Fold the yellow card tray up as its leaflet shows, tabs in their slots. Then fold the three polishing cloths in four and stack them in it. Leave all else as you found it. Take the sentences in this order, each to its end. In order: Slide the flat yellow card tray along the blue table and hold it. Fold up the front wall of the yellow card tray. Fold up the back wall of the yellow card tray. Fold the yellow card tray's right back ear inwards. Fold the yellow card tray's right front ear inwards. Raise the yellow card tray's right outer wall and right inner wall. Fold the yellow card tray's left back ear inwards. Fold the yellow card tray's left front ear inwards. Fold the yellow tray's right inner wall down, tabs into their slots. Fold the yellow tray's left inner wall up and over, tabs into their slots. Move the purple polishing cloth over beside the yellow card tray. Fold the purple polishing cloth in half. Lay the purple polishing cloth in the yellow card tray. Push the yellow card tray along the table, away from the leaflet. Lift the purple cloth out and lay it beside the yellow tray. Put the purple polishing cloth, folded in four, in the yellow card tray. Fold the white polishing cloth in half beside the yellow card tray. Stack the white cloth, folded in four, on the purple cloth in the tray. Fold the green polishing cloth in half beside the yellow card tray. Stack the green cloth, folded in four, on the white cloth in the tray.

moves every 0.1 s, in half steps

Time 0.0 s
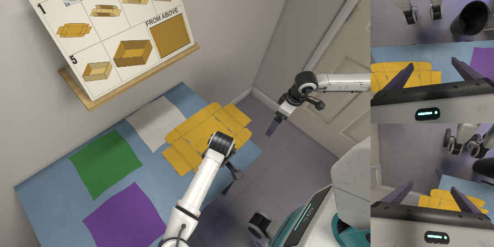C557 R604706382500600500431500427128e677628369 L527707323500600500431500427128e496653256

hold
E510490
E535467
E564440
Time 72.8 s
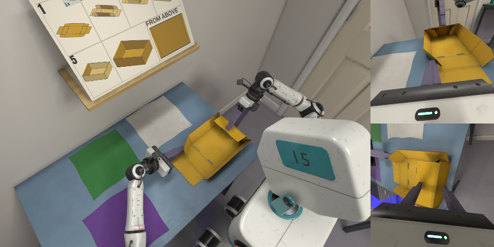C557 R560728392463587468566549558070e649706402 L503735367568543560566500425000e466717253

L531492492
L532494494
L533494497
L532494502e498494496
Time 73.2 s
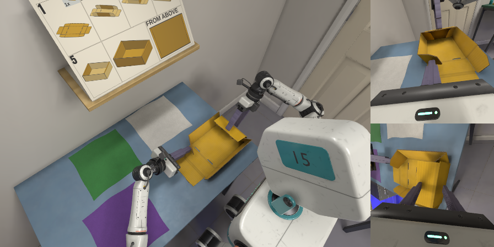C557 R560728392463587468566549558070e649706402 L510733366568543560566500425000e466717251

L533494504
L532494509
L531496515
L527498517
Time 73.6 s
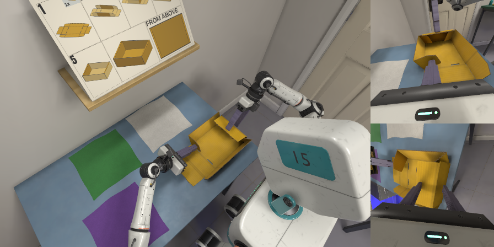C557 R560728392463587468566549558070e649706402 L516732368568543560566500425000e466716253

L526500519
L525502523
L523504524
L520504525
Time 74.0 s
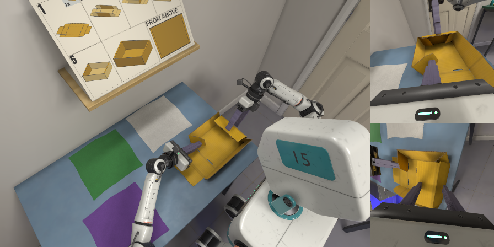C557 R560728392463587468566549558070e649706402 L522733373568543560566500425000e467717258

L514500526
L511498524
L504500519
L503502514
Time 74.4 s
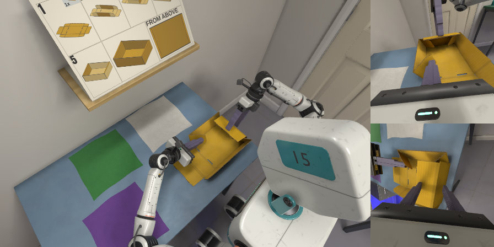C557 R560728392463587468566549558070e649706402 L524733377568543560566500425000e468717263

L502502508
R501506498
hold
hold
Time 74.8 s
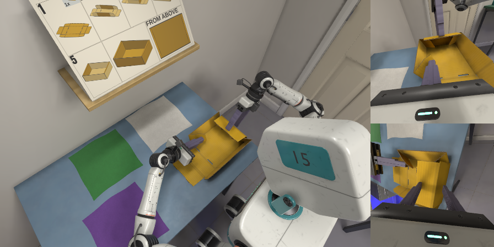C557 R560728392463587468566549557070e649706402 L524733378568543560566500425000e468717264

L494500491
L490500479501498498500
L484500469
L479500463
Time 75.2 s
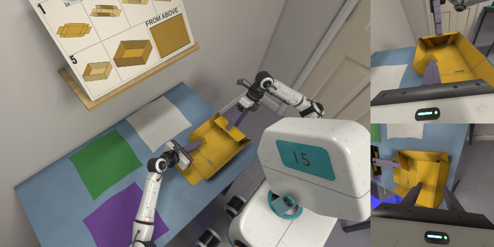C557 R560728392463587468566549557070e649706402 L521732373568542561567500425000e467717259

L470500462
L464502463
L466502460
L473504457
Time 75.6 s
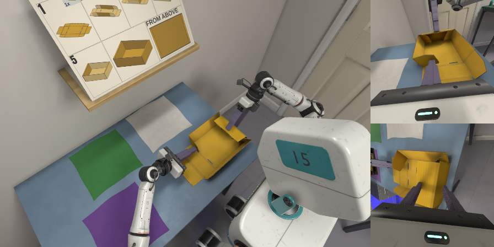C557 R560728392463587468566549557070e649706402 L514733364568542561567500425000e466717250

L478504453
L485504450
L493506448
L500506448
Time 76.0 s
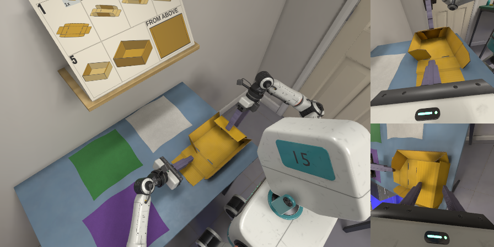C557 R560728392463587468566549557070e649706402 L511734353567542561567500426000e466717239

L509504449
L516504449
L518504450
L516504449
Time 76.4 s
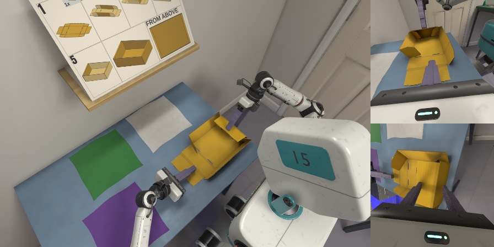C557 R560728392463587468566549557070e649706402 L514735341567542561567500426000e467716227

L519504448e508482446
L522504450e509480449
L527504453e512484455
L533504459e511484460
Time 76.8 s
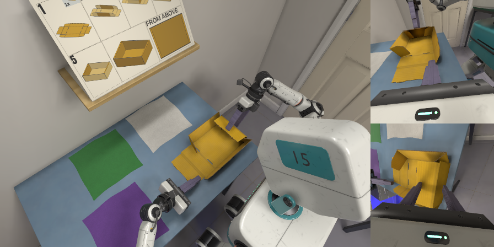C557 R560728392463587468566549557070e649706402 L520735330567542561567500426000e470712216

L537504460
L538504463
L538502477
L539502494
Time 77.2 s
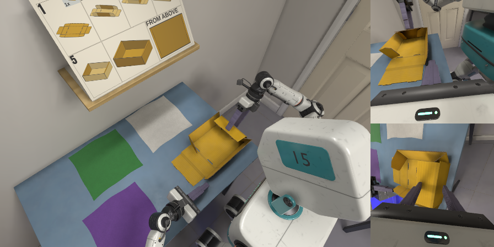C557 R560728392463587468566549557070e649706402 L528736324568542561567500426000e472709209

L542500512
L540500526
L517500530
L489500529
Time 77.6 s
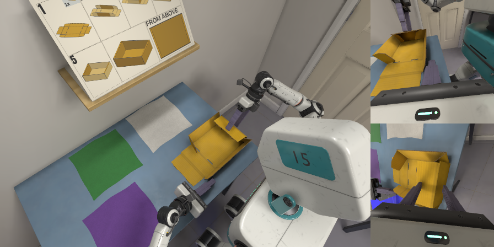C557 R560728392463587468566549557070e649706402 L534736329568542560566500425000e470712215

L476502527
L475502529
L476498530
L480492532
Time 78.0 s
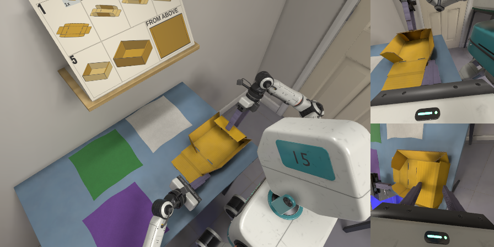C557 R560728392463587469566549557070e649706402 L529736335568542560566500425000e469715221

L486492534
L490492534
L496492536
L500492538
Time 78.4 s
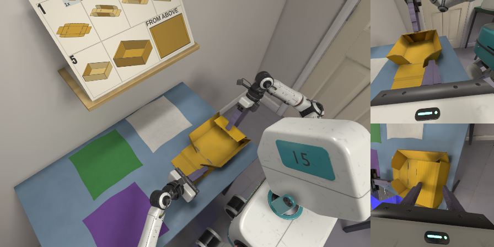C557 R560728392463587469566548557070e649706402 L527734343568542560566500425000e467716228

L502492537
L506492535
L512494534
L517496532
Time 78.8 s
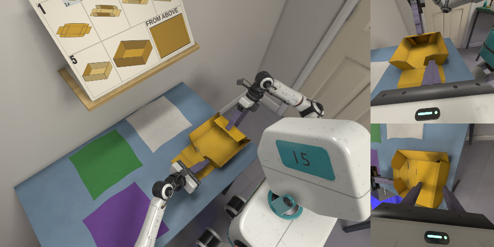C557 R560728392463587469566548557070e649706402 L529732351568542560566500425000e466717237

L523498531
L526500526
L529502521
L529504521
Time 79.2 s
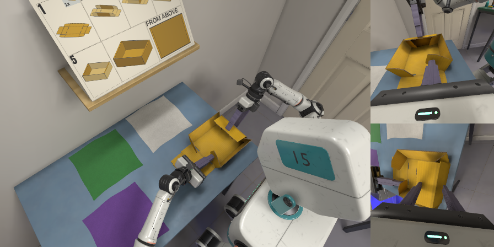C557 R560728392463587469566548557070e649706402 L535733356568542560566500425000e466718245

L530500517e498494525
L527498510
L521498504
L516502501
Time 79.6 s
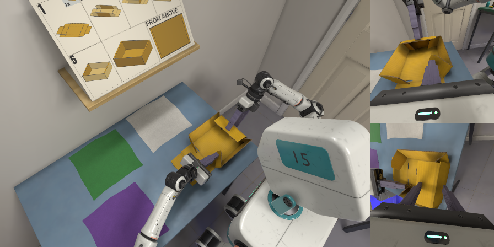C557 R560728392463587469566549557070e649706402 L540733358568542560567500425000e466717249

L509500501
hold
hold
hold
L494500498
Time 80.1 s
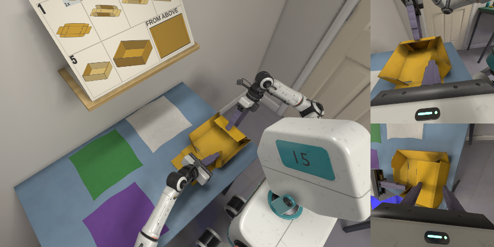C557 R560728392463587469566549557070e649706402 L541732358568542560566500425000e466717249

L486500496
L477502492
L470500491
L466500486
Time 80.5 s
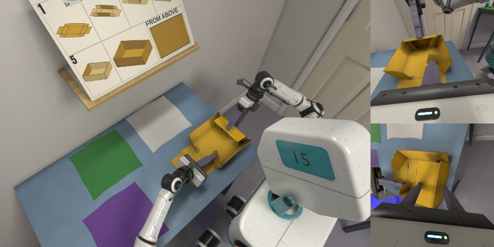C557 R560728392463587469566549557070e649706402 L536732356568542560567500425000e466717246

L467500481
L468500480
L470500476
L470496476
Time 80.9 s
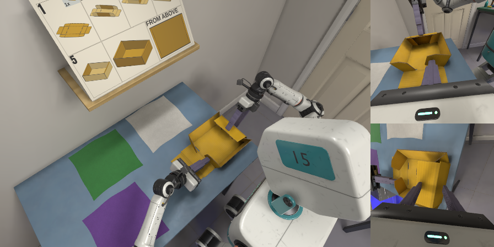C557 R560728392463587469566549557070e649706402 L528732351568542561567500425000e466717239

L470494481501500498510
L470490488502500497509
L468484494503500495527
L472476503506500494500
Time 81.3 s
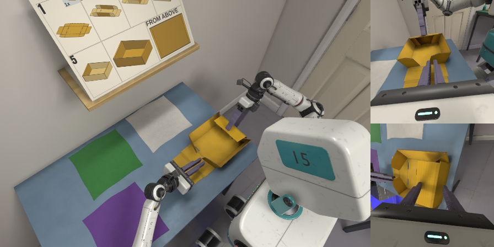C557 R560728392463587469566549557070e649706402 L522729349569539562567500426010e466716234

L479472510507500493540
L486470515505500492535
L491466518505500492533
L501472524506500494500
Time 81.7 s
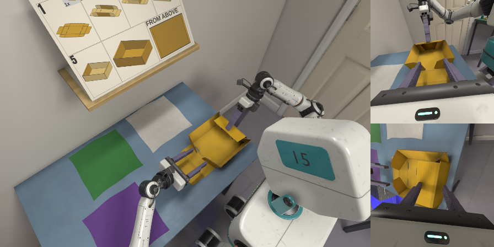C557 R560728392463587469566548557070e649706402 L519722352571532563567499425072e466717236

L512482529505500496518
L518490531505500496500
L521494530505500496509
L524498529503500495500
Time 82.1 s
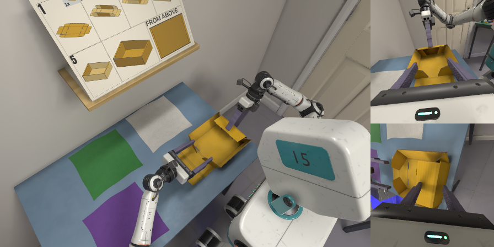C557 R560728392463587469566548557070e649706402 L523720359572527564566500425100e467719242

L524500529
L524506525
L522510521
L515510514
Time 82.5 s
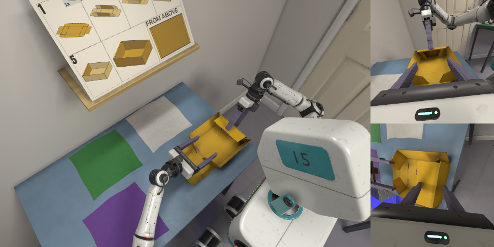C557 R560728392463587469566548557070e649706402 L528721364572526564566499425100e467721249

L509508508
hold
L502502501
hold
hold
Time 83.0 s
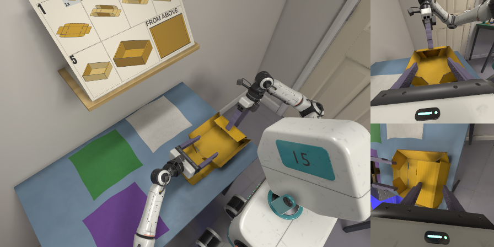C557 R560728392463587469566548557070e649706402 L529722365572526564566499425100e468721249

hold
L499502502
L499504502503500499500
L502504501
L502504501
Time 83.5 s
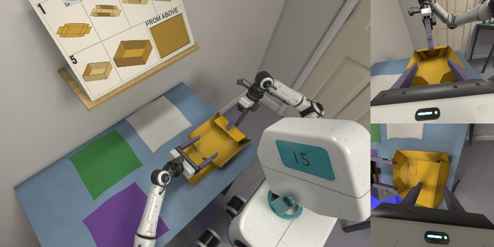C557 R560728392463587469566548557070e649706402 L529723365572525564566500425100e468722249

L500506500
L500506500
L500506500
L502506501
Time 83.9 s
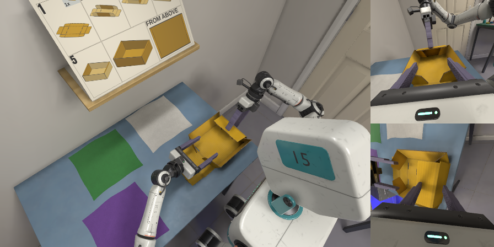C557 R560728392463587469566548557070e649706402 L529724365572525564566500425100e468723249

L501506503
hold
L500506500
hold
R500500500500500500500 L500500500500500500500
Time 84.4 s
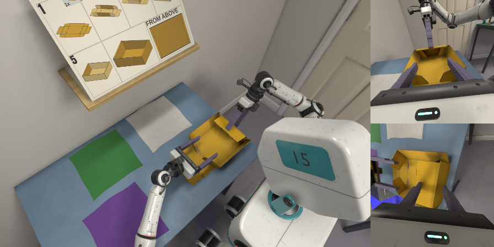C557 R560728392463587469566548557069e649706402 L529724365572525564566500425100e469723249

hold
hold
hold
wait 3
R500502500499500502500
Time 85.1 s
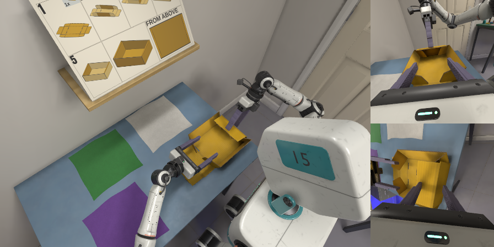C557 R560728393463587468566549557069e649706402 L529724365572525564566500425100e469723249

R502502501496500502497
R502502501494498506500
R504502500493498507500 L500502500499500502494
R506504502492498509500
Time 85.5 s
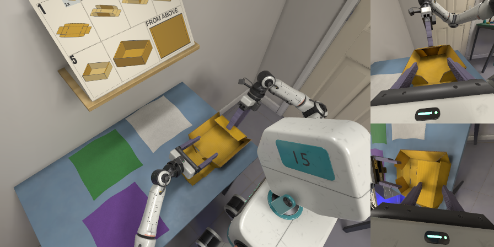C557 R560727393458583464562555555067e652706401 L529724365572526564566500425100e468723249

R505504503491498511497 L503504499501500503488
R505502503489500510500
R505502503490500508500 L503504502500500500495
R505502503492500509500 L504504505
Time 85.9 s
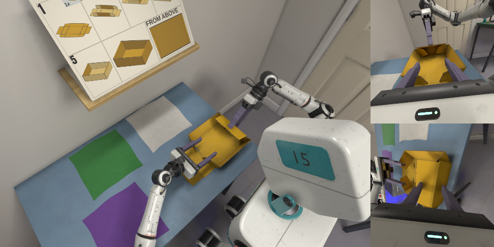C557 R561727393452576457557564551064e658704398 L530725365572526564566500425083e468723249

R505502503492500509500 L504504505500500500494
R503502502493500507500 L503506502
R501502503495500504500 L503506502500500500495
R501502503499500502500 L505506503
